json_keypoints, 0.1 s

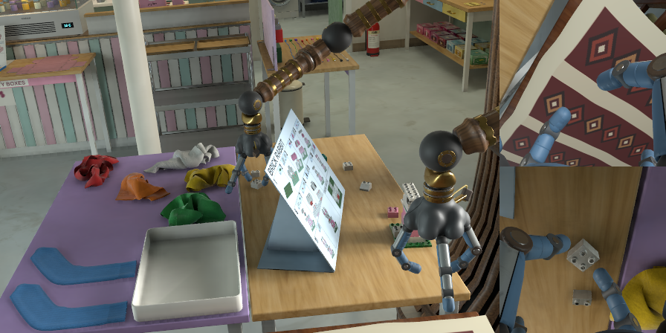R 789 -110 31, 0 0 -100, 72 -70 0, 50, tips 0 -35 179, 146 0 158, 0 35 179, -146 0 157. L 452 706 158, 0 0 -100, -99 15 0, 53, tips 0 36 166, 146 0 158, 0 -36 166, -146 0 158. Base. Camera 858 1739 909, -2 -91 -41, -99 6 -8
{"right": {"points": [789.5, -110.0, 151.2, 764.3, -85.6, 31.3, 814.3, -134.0, 31.1], "thumb": [0.0, -34.6, 178.7], "index": [145.8, 0.0, 157.7], "middle": [-0.2, 34.6, 179.1], "ring": [-146.1, 0.0, 157.4]}, "left": {"points": [451.9, 706.2, 277.9, 415.7, 711.8, 158.0, 487.5, 700.5, 157.8], "thumb": [0.0, 36.2, 166.1], "index": [145.7, 0.0, 157.7], "middle": [0.1, -36.1, 166.2], "ring": [-145.6, 0.0, 157.6]}, "base": [0.0, 0.0, 0.000]}

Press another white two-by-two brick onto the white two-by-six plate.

{"right": {"points": [789.3, -110.5, 143.1, 768.0, -89.5, 23.1, 811.1, -131.2, 23.1], "thumb": [0.0, -29.6, 178.7], "index": [145.9, 0.0, 157.6], "middle": [-0.2, 28.6, 179.1], "ring": [-146.4, 0.0, 157.0]}, "left": {"points": [452.0, 706.3, 277.8, 415.8, 711.9, 157.9, 487.5, 700.7, 157.7], "thumb": [0.0, 36.3, 166.1], "index": [145.9, 0.0, 158.1], "middle": [0.1, -36.4, 165.7], "ring": [-146.1, 0.0, 158.3]}}
